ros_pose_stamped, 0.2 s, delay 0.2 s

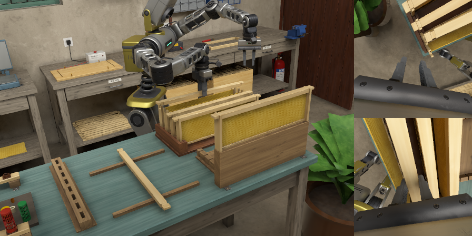R 330 -191 213, 0 0 -100, 69 -72 0, 25. L 525 25 302, 0 1 -100, -100 -9 0, 30. Base. Camera 682 -1690 801, -28 86 -42, 96 28 -6
right_pose: {position: {x: 0.3297, y: -0.1906, z: 0.2130}, orientation: {x: 0.928, y: 0.373, z: 0.000, w: 0.001}}
right_gripper: {position: 0.0252}
left_pose: {position: {x: 0.5250, y: 0.0245, z: 0.3018}, orientation: {x: -0.739, y: 0.674, z: 0.002, w: 0.002}}
left_gripper: {position: 0.0303}
base: {forward: 0.0000, left: 0.0000, turn_left: 0.000}

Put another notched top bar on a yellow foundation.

right_pose: {position: {x: 0.3378, y: -0.1685, z: 0.1939}, orientation: {x: 0.923, y: 0.385, z: 0.003, w: 0.000}}
right_gripper: {position: 0.0152}
left_pose: {position: {x: 0.5249, y: 0.0246, z: 0.3018}, orientation: {x: -0.739, y: 0.674, z: 0.002, w: 0.001}}
base: {forward: 0.0000, left: -0.0001, turn_left: 0.000}
